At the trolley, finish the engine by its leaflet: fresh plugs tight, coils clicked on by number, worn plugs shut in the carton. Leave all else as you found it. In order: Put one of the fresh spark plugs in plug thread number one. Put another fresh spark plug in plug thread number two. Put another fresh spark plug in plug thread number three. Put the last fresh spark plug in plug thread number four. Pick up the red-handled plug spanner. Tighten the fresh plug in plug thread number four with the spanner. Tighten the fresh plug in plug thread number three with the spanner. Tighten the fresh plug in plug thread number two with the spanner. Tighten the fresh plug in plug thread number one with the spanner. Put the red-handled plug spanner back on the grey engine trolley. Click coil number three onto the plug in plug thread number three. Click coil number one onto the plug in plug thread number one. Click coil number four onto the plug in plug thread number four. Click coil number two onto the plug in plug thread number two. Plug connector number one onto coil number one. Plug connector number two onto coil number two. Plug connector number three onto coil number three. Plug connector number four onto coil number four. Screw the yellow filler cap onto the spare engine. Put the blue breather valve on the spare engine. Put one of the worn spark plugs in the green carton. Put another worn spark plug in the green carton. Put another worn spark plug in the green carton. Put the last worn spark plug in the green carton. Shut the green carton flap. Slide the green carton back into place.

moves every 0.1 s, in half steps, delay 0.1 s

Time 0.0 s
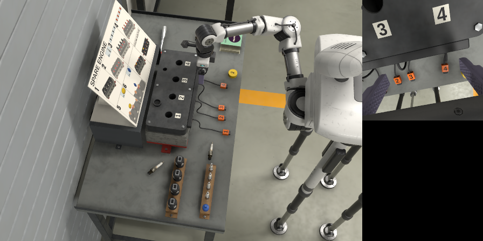C561 R521874520501600499515501599110e604836547

hold
E510501
E535504
E570508
E602511
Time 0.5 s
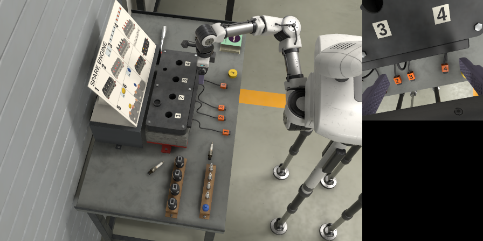C561 R521874520501600499515501599110e604836547

E620513
E620513
E600511
E566507
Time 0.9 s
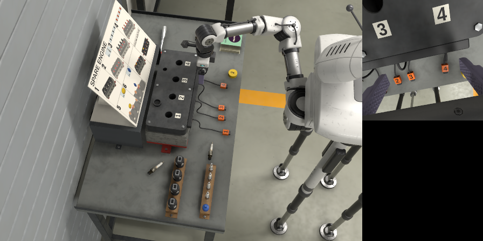C561 R521874520501600499515501599110e604836547

hold
hold
hold
hold
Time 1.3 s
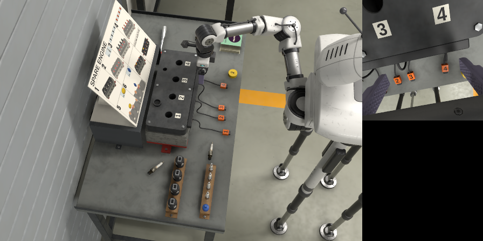C561 R521874520501600499515501599110e604836547

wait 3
R500494500
R500484500e500484500
R500470500e500468500
R500458500e500458500
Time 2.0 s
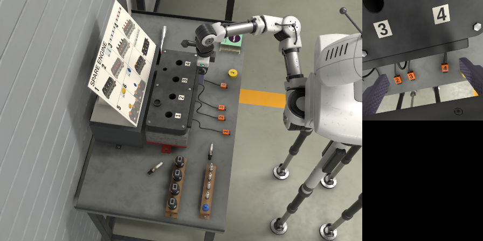C561 R521873520501600499515501599110e604835547

R500450500e499456498
R500448500e499456498
R500454500e500458500
R500458500e500458500
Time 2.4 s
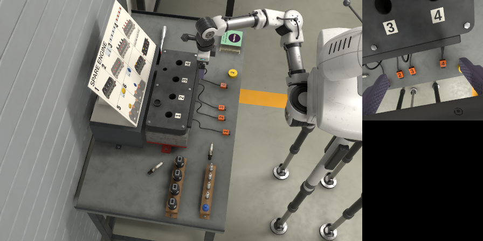C561 R521863520501600499515501599110e604826546

R500462500e500460500
R500462500e500462500
R500464500e501462502
R500458500e500458500
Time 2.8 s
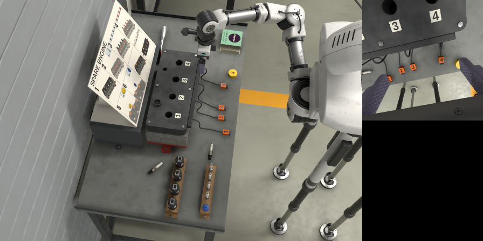C561 R521855520501600499515501599110e604818546

R500458500e500458500
R500458500e500458500
R500458500e500458500
R500460500e500458500
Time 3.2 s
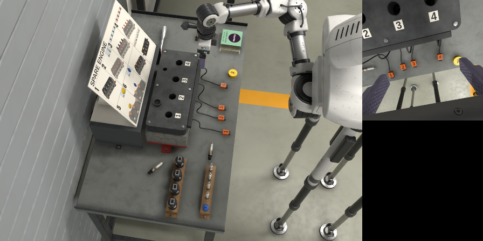C561 R521846520501600499515501599110e604809546

R500460500e500458500
R500458500e500458500
R500460500e501460502
R500470500e501462504
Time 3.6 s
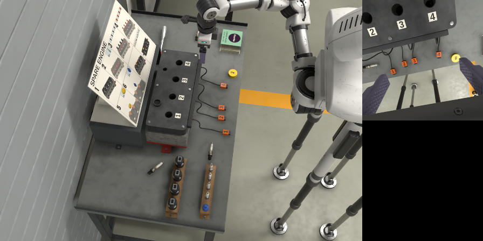C561 R521836520501600499515501599110e604798547

R500484500e501474502
hold
R500498500
hold
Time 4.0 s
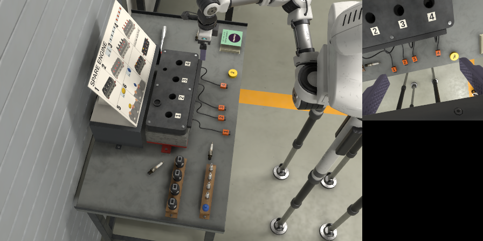C561 R521834520501600499515501599110e604795547

hold
hold
hold
Re494514507
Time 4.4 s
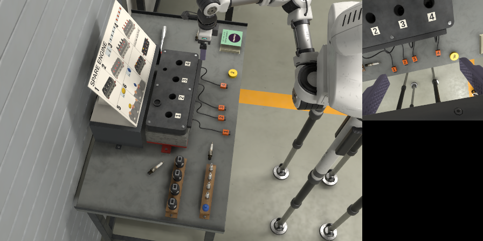C561 R521833520501600499515501599110e604795547

R500500500e491524510
Re490522508
hold
hold
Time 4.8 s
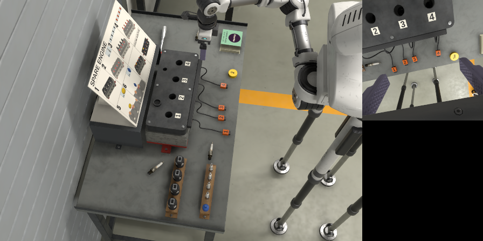C561 R521833520501600499515501599110e603799548

hold
B501496500
B504489500
B507479500
B510471500
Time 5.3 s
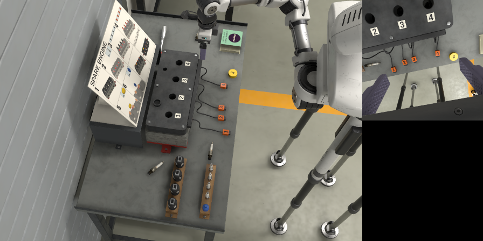C561 R520833522501600499515500599110e602799550

B512465500
B513463500
B513464500
B512468500
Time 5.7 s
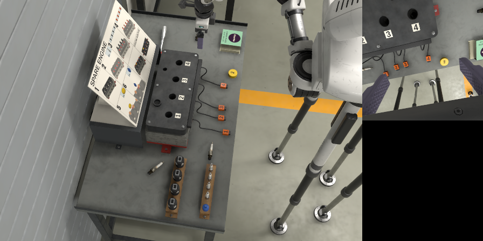C561 R518833536501600499515501599110e600799564

B509474500
B506482500
hold
hold
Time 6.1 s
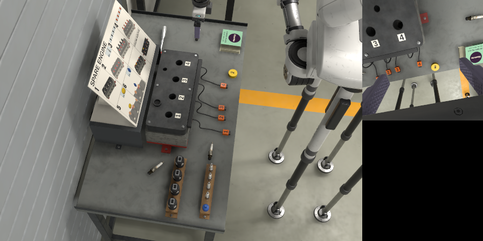C561 R516833548501600499515501599110e598799576

hold
hold
hold
hold
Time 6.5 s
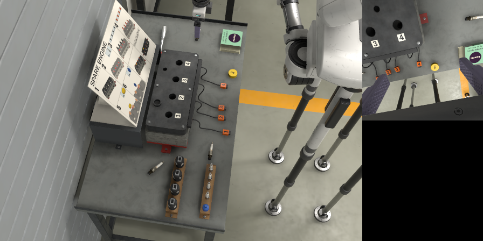C561 R516833548501600499515501599110e598799576

hold
R503514469500492500460
R507530438500484500460
R508540412500480500460e478508499
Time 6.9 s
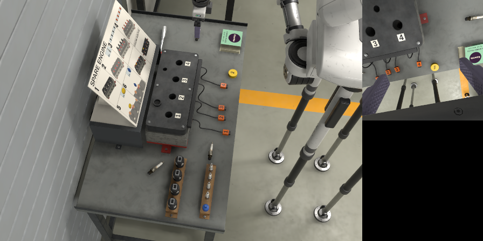C561 R516834546501600499514501599110e597799576

R510544400500478500500e471506498
R512548393500474500500e462508495
R512548393498474501500e453514494
R510548394498474501500e447510490
